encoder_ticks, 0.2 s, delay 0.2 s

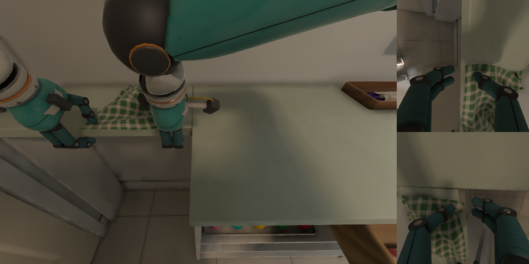R joints 81 20 -88 94 47 -76 -80, 451 52 805, 43 3 -90, -90 1 -43, 31, tips 0 -24 145, 12 24 146, -12 24 146. L joints 93 66 -121 117 -138 43 97, 449 264 804, 41 0 -91, 91 -1 41, 34, tips 0 27 146, 12 -23 147, -12 -24 147. Torso joints 486. Base. Head 0 44. Camera 190 0 1046, 72 0 -69, 0 -100 0
2967,2277,1043,3114,2584,1187,1133,31,0,-24,145,12,24,146,-12,24,146,3109,2795,668,3377,473,2535,3157,34,0,27,146,12,-23,147,-12,-24,147,486,0,0,2048,2048,2548

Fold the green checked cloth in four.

2961,2261,1001,3153,2472,1146,1219,30,0,-23,145,12,23,146,-12,24,146,3028,2829,707,3424,271,2592,3263,29,0,22,145,12,-23,147,-12,-23,146,485,0,0,2048,2049,2548
